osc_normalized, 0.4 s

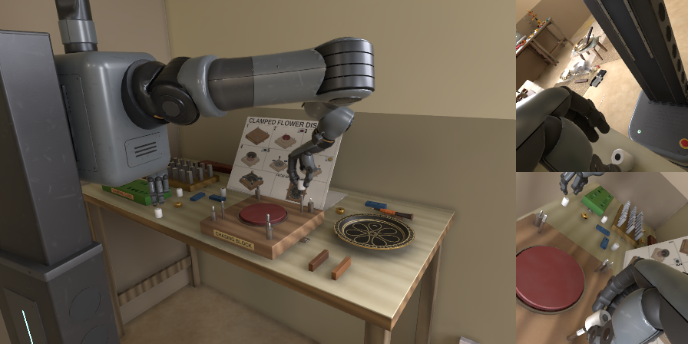R 472 -306 139, 0 0 -100, 27 96 0, 15, tips 17 32 123, 25 63 125, 6 63 124, -14 42 56. L 341 158 66, 0 0 -100, 64 77 0, 39, tips 17 -19 123, 26 -75 125, 6 -75 125, -13 -40 67. Base. Camera -426 -651 469, 84 46 -29, 47 -88 -4

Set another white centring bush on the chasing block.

[0.002, 0.000, -0.047, 0.002, -0.014, 0.000, 1.00, 0.000, 0.000, 0.000, 0.000, 0.000, 0.000, 0.000, 0.000, 0.000, 0.000, 0.000, 0.000, 0.000, 0.001, -0.054, 0.000, 0.000, 0.000, 0.31, 0.000, -0.031, 0.000, 0.001, 0.013, 0.000, 0.000, 0.014, 0.000, 0.000, 0.000, -0.011, 0.000, 0.000, 0.000]
